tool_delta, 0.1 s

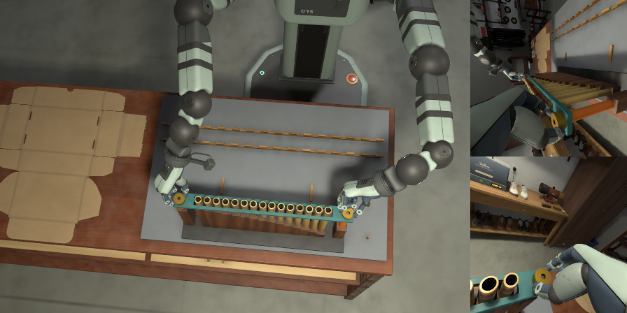R -213 1410 392, 21 94 -26, -78 0 -63, 11, tips 13 23 104, 12 56 105, 6 37 53, -8 35 48. L 206 1408 352, -22 79 -58, 94 0 -35, 12, tips 13 -22 104, 13 -56 105, 6 -38 53, -8 -36 47. Base. Camera 1664, -5 94 33, 100 5 0

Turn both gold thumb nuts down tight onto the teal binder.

R499499499490508525489t502513496i502486496m500501499r500500500 L500499499500500499488t502485496i502510497m500500500r500500500 B500500500
